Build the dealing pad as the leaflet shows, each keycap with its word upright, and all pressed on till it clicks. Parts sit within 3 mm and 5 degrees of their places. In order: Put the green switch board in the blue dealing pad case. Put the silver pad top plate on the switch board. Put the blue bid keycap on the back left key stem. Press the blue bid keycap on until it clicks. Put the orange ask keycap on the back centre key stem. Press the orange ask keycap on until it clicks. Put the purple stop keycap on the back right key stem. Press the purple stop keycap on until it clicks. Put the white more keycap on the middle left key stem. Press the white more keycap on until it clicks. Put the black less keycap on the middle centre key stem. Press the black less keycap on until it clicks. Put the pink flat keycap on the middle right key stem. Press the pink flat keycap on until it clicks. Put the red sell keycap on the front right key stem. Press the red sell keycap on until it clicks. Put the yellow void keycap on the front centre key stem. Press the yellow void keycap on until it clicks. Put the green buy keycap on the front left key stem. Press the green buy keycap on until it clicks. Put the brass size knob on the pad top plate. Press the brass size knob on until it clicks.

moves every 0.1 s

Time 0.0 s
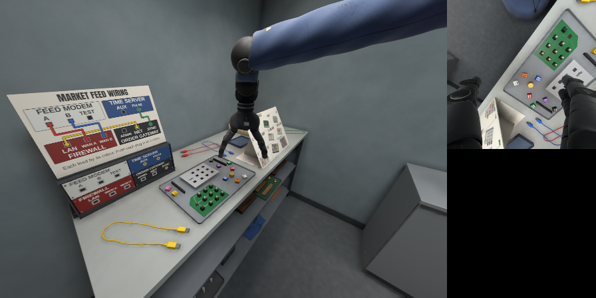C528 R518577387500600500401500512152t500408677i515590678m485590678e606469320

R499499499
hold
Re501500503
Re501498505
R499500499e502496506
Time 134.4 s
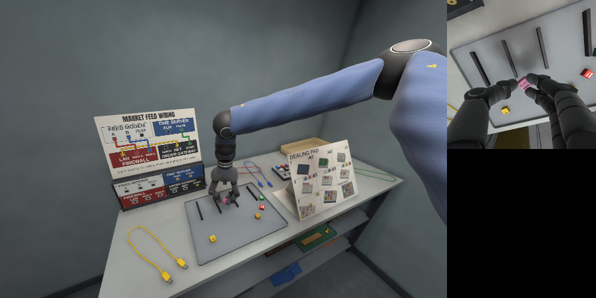C528 R501627375498600499600502501014t500482677i515518678m485518678e599500345

R545498541501507499500e531503490
R546499541501507500500e528506491
R547499540501507499500
R548498540501507499500
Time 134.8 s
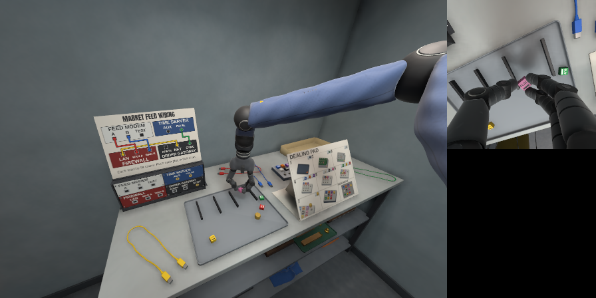C528 R521627393497600500600503491014t500482677i515518678m485518678e611502341

R548498539501507499500
R548499538501507500500
R549499537501507500500
R550499537501507499500e514505495
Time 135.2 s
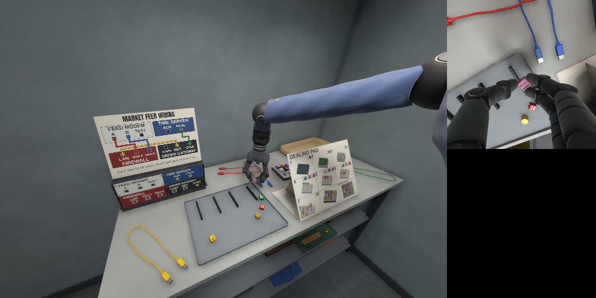C528 R542627409497600500598503481014t500482677i515518678m485518678e620505337

R550499536501507499500
R550498536501507499500
R551498534501507499500
R551498533501507499500
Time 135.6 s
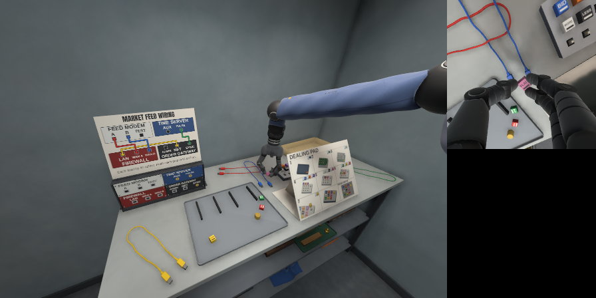C528 R564627424497600501596503471014t500482677i515518678m485518678e624507336

R552498533501507499500
R552498533501507500500e501509504
R552498533501507500500
R552498533501507499500
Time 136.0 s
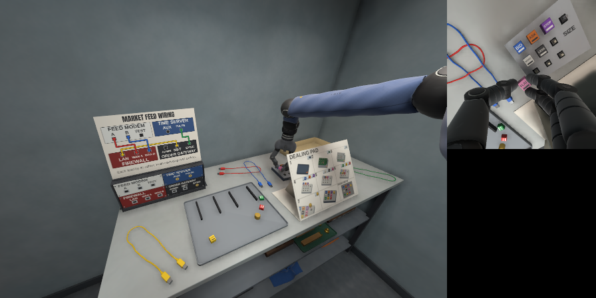C528 R586627439497600501592503462014t500482677i515518678m485518678e626510336

R551499532501507499500
R547502529501506499500
R540505525501505499500
R524512516
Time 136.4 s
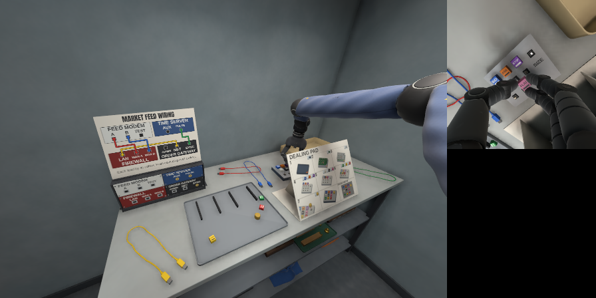C528 R605629450497600501589503454014t500482677i515518678m485518678e623516340

R509515507501501499500
R501510501
hold
hold
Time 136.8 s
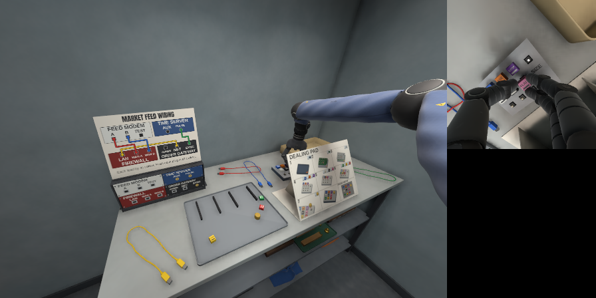C528 R606633451497600502589503454014t500482677i515518678m485518678e622519341

hold
R499499499
hold
hold
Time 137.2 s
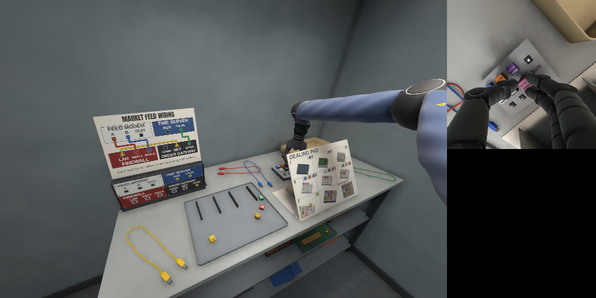C528 R606633451498600502589503454014t500482677i515518678m485518678e623519341

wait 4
R498497499
hold
hold
hold
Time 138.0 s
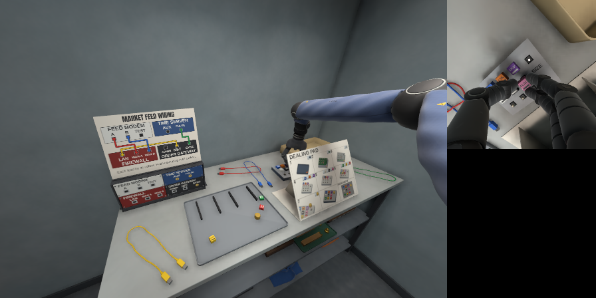C528 R606633451498600502589503454014t500482677i515518678m485518678e623519341

R499503500500501499500
R498507500500501498500
R498509500500501498500
R499506499
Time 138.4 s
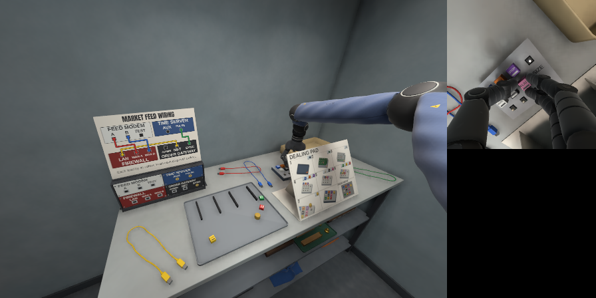C528 R606636452500600502588501453014t500482677i515518678m485518678e622520342

R499503499
hold
R499499499
hold
hold
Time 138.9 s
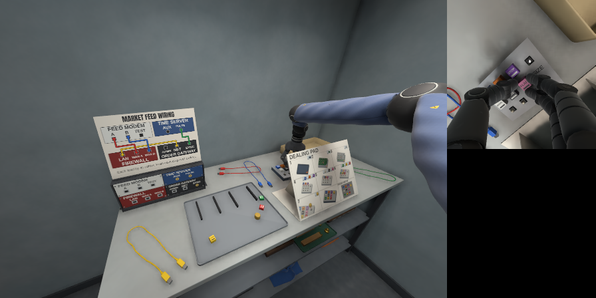C528 R606637452500600502588501453014t500482676i515518678m485518678e622521343

hold
Rt500502499i500498499m500498499
Rt500501500i500499500m500499500
Rt500498500i500502500m500502500
Rt500497500i500503500m500503500
Rt500497500i500503500m500503500
Rt500497500
Rt500497501
Rt500496501m500499500
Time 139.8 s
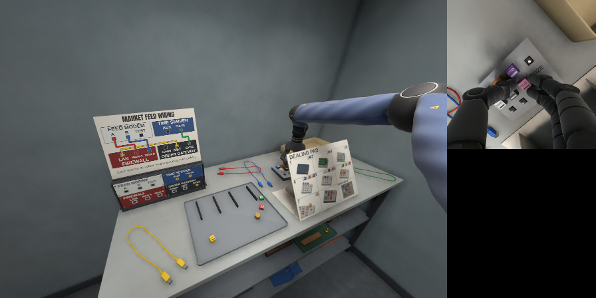C528 R606637452500600502588501453018t500481676i515521678m485522678e622521343

R498497499
R498494499t500495501
R499491499t500495501
R499489499
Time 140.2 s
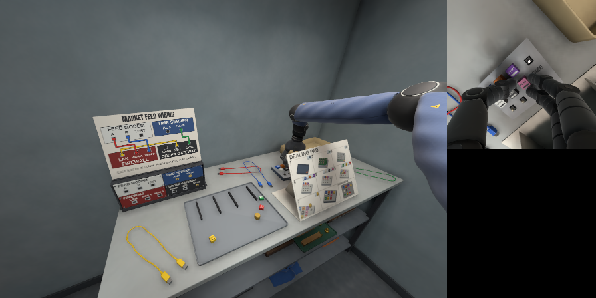C528 R606635452500600502588501453021t500478676i515522678m485521678e622520342

R499488499m500501500
R499488499t500501500
R499491499
hold
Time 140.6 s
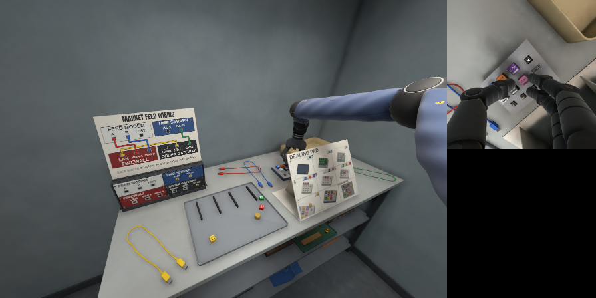C528 R606632452500600502588501453023t500476677i515522678m485521678e621518342

hold
hold
hold
R505498496498500499500
R511498493497500498500
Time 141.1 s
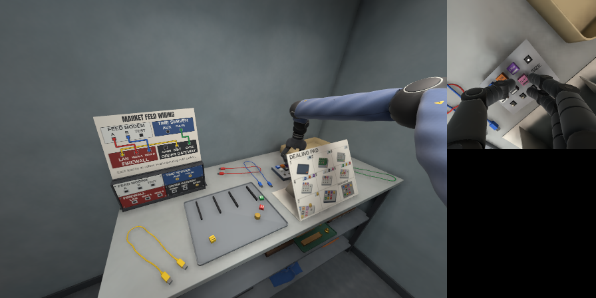C528 R607631451500600501588500453022t500477677i515522678m485521678e621518342

R514499491497500497500
R513500491497500497500
R508501494
R503503497
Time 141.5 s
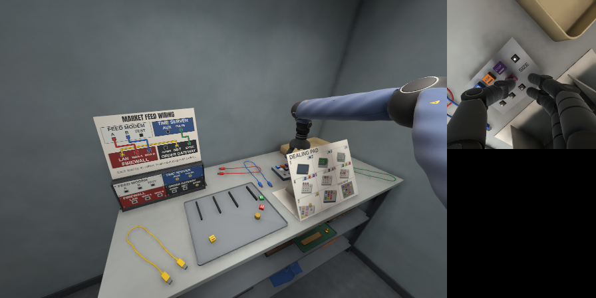C528 R612632449503600497588496453022t500477677i515522678m485521678e620518342

R499506499500500499500
R498507499
R498507499
R499509499
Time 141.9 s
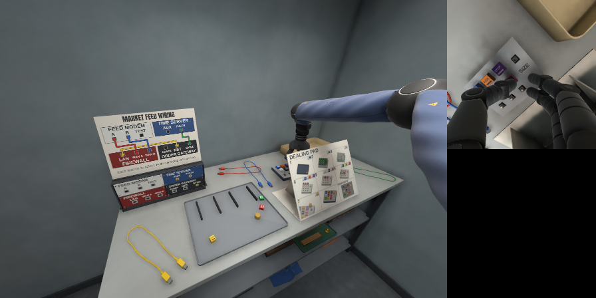C528 R612634449503600498588496453020t500479675i515522678m485521678e621519343

Rt500497502
Rt500496502
R501502498t500495503
R501497497t500494503
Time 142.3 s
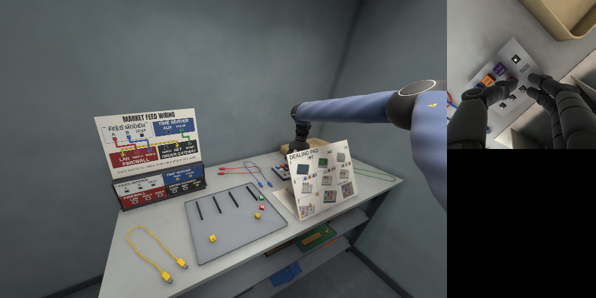C528 R612634449503600498588496453019t500480675i515522678m485521678e621519343

R501492497t500494503
R500489498t500495502
R498489499t500499500
Rt500502499
